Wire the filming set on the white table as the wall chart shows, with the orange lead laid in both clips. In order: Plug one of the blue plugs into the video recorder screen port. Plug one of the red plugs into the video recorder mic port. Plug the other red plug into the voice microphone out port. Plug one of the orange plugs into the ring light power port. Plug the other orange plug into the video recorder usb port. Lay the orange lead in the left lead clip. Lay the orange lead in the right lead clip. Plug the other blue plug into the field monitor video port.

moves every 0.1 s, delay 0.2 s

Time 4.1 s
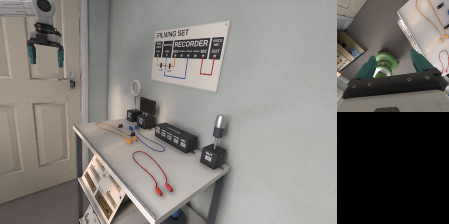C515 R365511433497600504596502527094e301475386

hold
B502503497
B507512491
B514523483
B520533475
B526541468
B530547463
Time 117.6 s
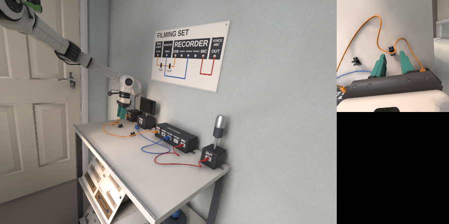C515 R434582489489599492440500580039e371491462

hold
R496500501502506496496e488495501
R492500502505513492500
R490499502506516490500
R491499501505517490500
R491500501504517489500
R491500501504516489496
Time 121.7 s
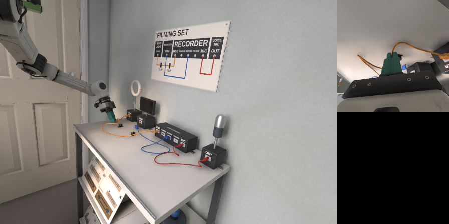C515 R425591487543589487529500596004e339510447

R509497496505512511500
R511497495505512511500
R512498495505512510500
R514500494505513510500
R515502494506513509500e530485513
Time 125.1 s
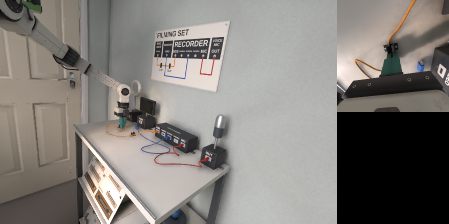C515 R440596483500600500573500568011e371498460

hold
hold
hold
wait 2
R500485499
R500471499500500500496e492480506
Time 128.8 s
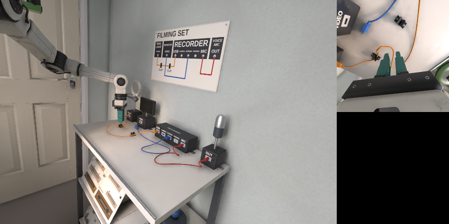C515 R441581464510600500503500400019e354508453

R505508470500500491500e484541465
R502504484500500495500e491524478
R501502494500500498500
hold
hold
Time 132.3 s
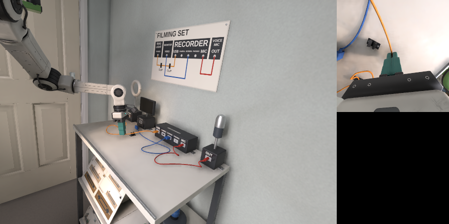C515 R449590451513599498485500401004e360525443

R505501516501519503500
R506501516501519503500
R506501516502519503500
R505501517502519503500
R505501516502518503500
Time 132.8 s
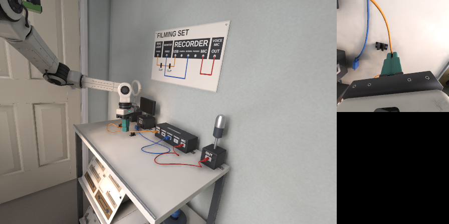C515 R452590459506600496454500411004e368518449

R505501516503517503500
R505500513503515502500e513489507
R503500509502511501500e508491506
R501500505501506501500
R500500502
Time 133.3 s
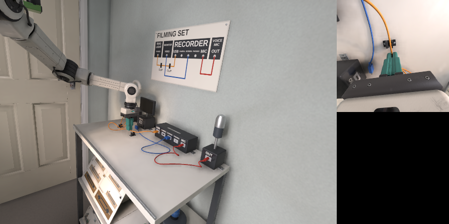C515 R455591466501600500429500429004e375513453

R500499501500501500500
hold
R500500500
hold
hold
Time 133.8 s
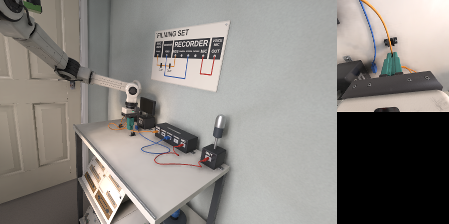C515 R455591467500600500426500432004e375513453

hold
R501503497
R503506495
R503508496
R502508498
R500509498
R500508498
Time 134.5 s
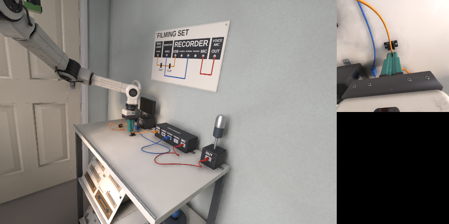C515 R456594466500600500426500432004e377514452

R498505498
R498503498
hold
hold
hold
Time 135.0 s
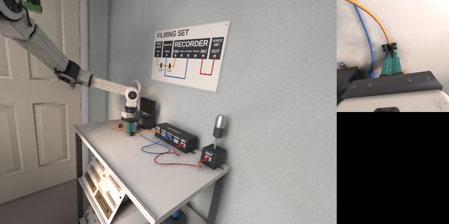C515 R455597465500600500426500432004e376516451

R499500499
R499499499500500500534
hold
hold
hold
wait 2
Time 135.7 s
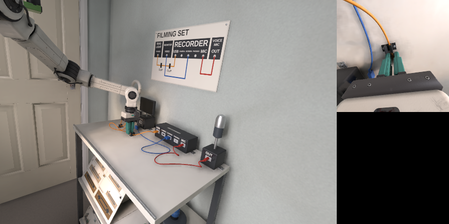C515 R455597465500600500426500432021e376516451

hold
hold
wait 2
R500484500
R500469500e496485509
R500461501
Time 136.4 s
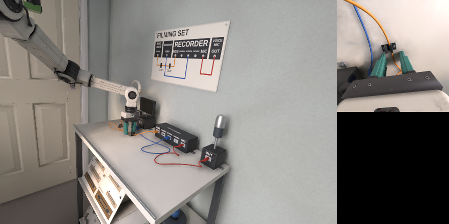C515 R455596465500600500426500432038e376515452

R500465500499502500496
R500477500499512500500
R500491500500524501500
R500499499500536501500e502489505
R500500499500544500500
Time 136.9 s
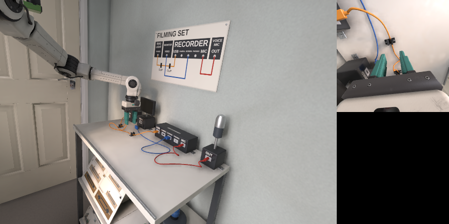C515 R455580465500600500419500441038e374508456

R500500501500548499496
R500500500500549500500e502489505
R500500500500549500496
R500499500500549500500e502488505
R500500500500550500496
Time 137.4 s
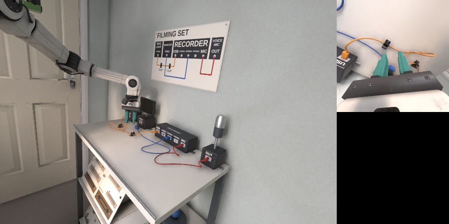C515 R455580465500600500402500519026e375502458

R500499500500550500500
R500500500500549500495e503490504
R500499500500549500500
R500500500500549500500
R499500500499548500500e502493502
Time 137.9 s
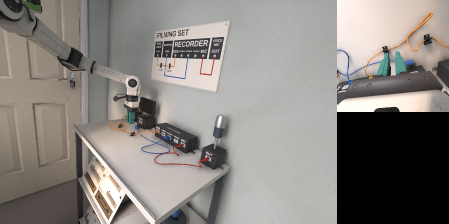C515 R455581465500600500454500589017e376497460

R499500500500541500500
R500499500500533500500
R502500502503523505500
R505500505506515509500
R507500506508512511500
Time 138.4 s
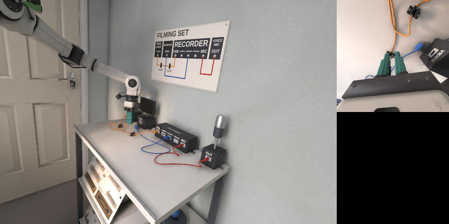C515 R455581465499600500526500597017e379494461

R506500507509511511500
R506500507509511510500e532488498
R506499507510510510500
R507499508511510510500
R508499507511510509500
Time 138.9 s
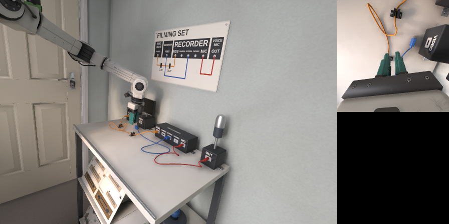C515 R458581469482597517547493588017e395489460

R508499507511510509500
R507498508511510509500
R508499508512510508500
R508499508512510507500
R509498507512510506500
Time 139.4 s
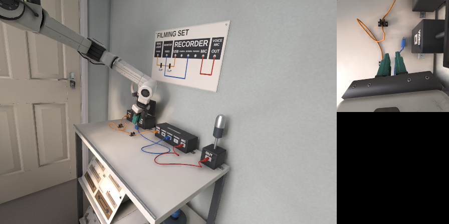C515 R462580473472587540564486576017e410486456

R508498506511508505500
R505498504508505504500
R503499502504503502500
hold
hold
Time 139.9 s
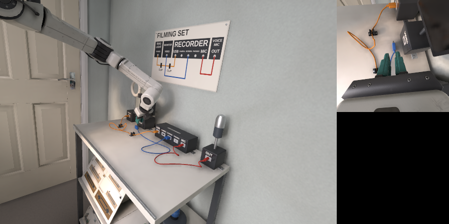C515 R466580476471575559575480563017e417486452

hold
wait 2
R496508507499500501500
R493517514499500502500
R492521517498500503500e501513496
R493520516498500503500e502512495
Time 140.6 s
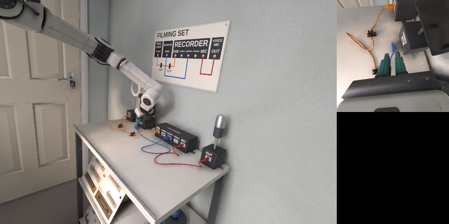C515 R465582478471575559576481562017e417489452

R494517514498500502500
R494516512498500502500
R495512509
R496509507
R497505504
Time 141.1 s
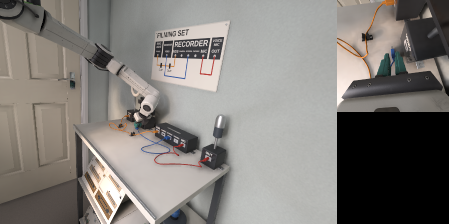C515 R462592486467576556576486563017e418495449

hold
hold
hold
R500499500500500500483
hold
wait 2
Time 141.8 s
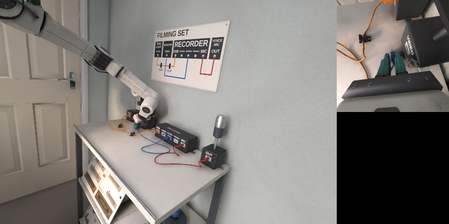C515 R461594487467576556576486563017e417496449

hold
hold
hold
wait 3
R500498490497500503500
R500496480495500506500
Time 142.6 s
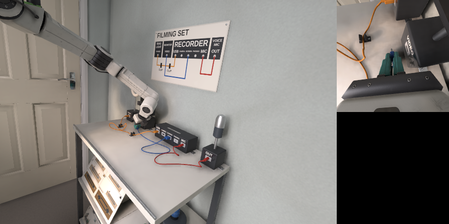C515 R461594487467576556576486563010e417496449

R500498478494500508500
R499501482495500507500
R499503489497500504500
hold
R500500500
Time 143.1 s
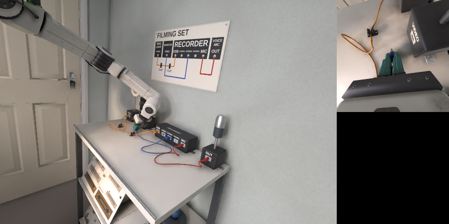C515 R461594478459576550577500564010e420497447

hold
hold
R500499500500500500513
hold
hold
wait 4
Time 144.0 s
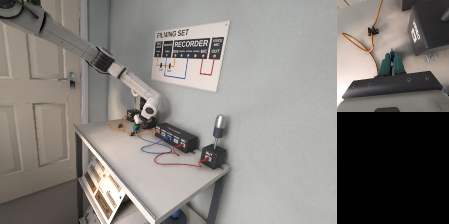C515 R461594478459576550577500564022e420497447

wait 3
R504489494
R509478489
R512472486e506480503
R512473486
R511475486
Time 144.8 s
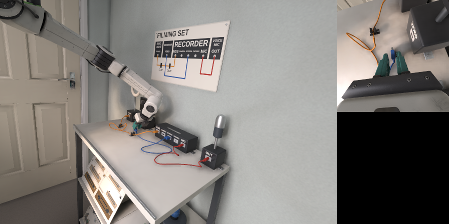C515 R463588475459577550577500564023e421492448

R509478488
R507484492
R503491495
hold
R500499500
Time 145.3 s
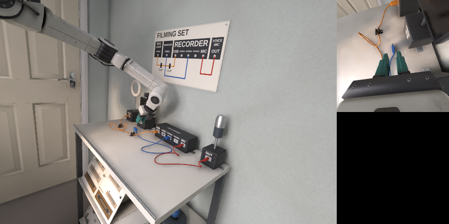C515 R468577470459577550577500564023e423486448

hold
hold
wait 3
R487510507500501500500
R474520514
R468526517500502500500e479509510
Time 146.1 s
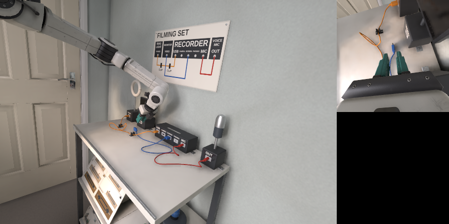C515 R468577470459576550577500563023e422487449

R471525515
R481519510
R493512504
R500507500
R501504500
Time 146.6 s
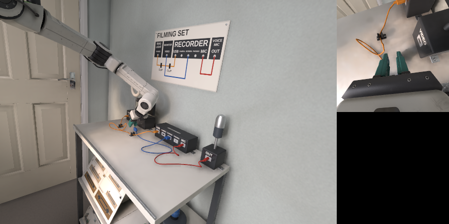C515 R455589477460576551579500562023e415492452

R503500502501501498500
R506499505502501497500
R508501506503500495500
R509503507505500493500
R508506506506500492500
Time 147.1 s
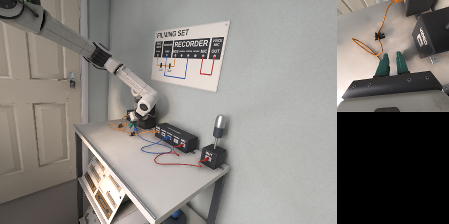C515 R457589478463576553579496561023e415492452

R507507505506500492500
R505508504505500493500
R504506503504500495500
R503504502502500497500
hold
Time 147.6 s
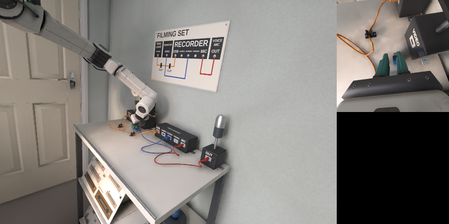C515 R460593481473575560577480560023e414494451

hold
hold
R501500500503502496500
R502499500506504493500e496493504
R505498500505505494500
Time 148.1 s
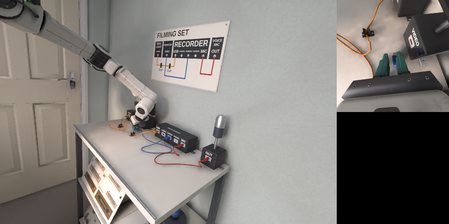C515 R461593481475575561577477560023e414494451

R509498500502505496500
R508499500501503498500
R505500500500502500500
R503501499498501504500
R502501500495500507500
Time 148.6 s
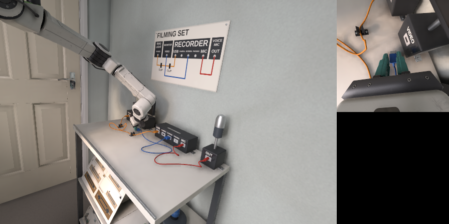C515 R464593481485572567579467552023e414492452

R501502500494500509500
R500502500494500509500
R500502500494500509500
R501502500493500509500
R500502500493500510500
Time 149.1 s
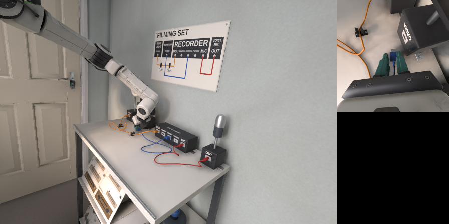C515 R465594481475575561582483554023e418494449

R500502500494500509500
R500501500496500506500
R500500500
hold
hold
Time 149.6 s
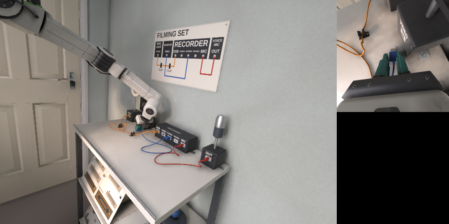C515 R465595482464577553583501555023e422497445

hold
R500499500500500500477
hold
hold
hold
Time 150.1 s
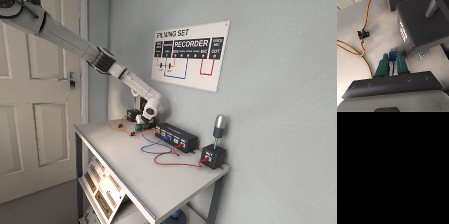C515 R465595482464577553583501555023e422497445

hold
hold
R495487496
R491476492501501500500e488477516
R490473494501505500500e485473518
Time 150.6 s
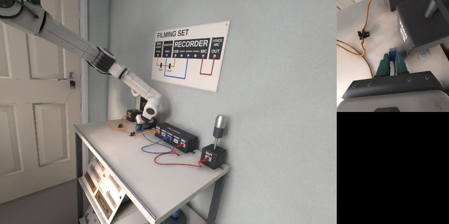C515 R465593481464577553583500555020e421496447

R492480497500509500500e486477515
R494486501499513500500
R496490503499517500500
R496492504500520501500
R497492505500520500500
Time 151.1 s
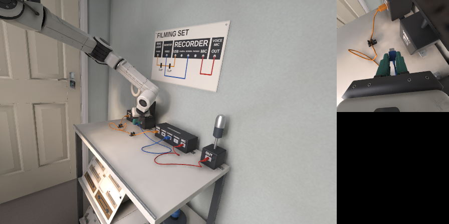C515 R461583480476577559592500538020e413484455

R497493504500520500500
R497494504500520500500
R497496504500520500500e478492509
R498497504500519500500e475495509
R498498504500519499500
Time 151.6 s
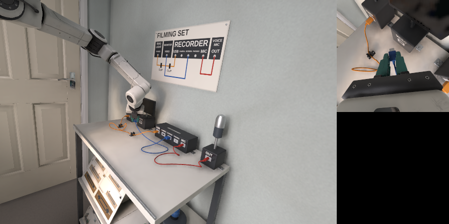C515 R459580482498577564600500502020e403476460

R498499504500520499500
R498501504500520500500e490483504
R497503503500520500500
R498503503500520500500
R497504503500520500500
